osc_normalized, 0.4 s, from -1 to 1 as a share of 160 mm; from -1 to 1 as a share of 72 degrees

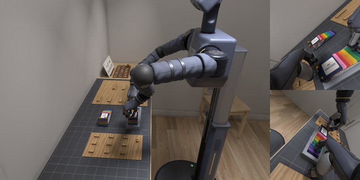R 424 -121 53, 1 1 -100, 5 100 1, 67, tips 15 5 124, 24 88 125, 6 87 125, -10 41 66, -22 39 59. L 449 73 91, 0 0 -100, -100 8 0, 2, tips 11 -38 123, 25 -59 126, 5 -51 123, -10 -43 56, -22 -42 51. Base. Camera 390 1066 802, 3 -88 -47, -100 -3 0

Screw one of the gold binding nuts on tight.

[0.000, 0.000, 0.000, 0.000, 0.000, 0.000, -0.47, 0.000, 0.000, 0.000, 0.000, 0.000, 0.000, -0.001, 0.007, 0.001, 0.000, 0.000, 0.000, 0.000, 0.000, 0.000, 0.000, 0.002, -0.001, 0.000, 0.000, 0.000, 1.00, -0.005, 0.060, 0.022, 0.012, -0.058, 0.020, 0.001, 0.010, -0.003, 0.000, 0.000, 0.000, 0.000, 0.000, 0.000, 0.000, 0.000, 0.000]
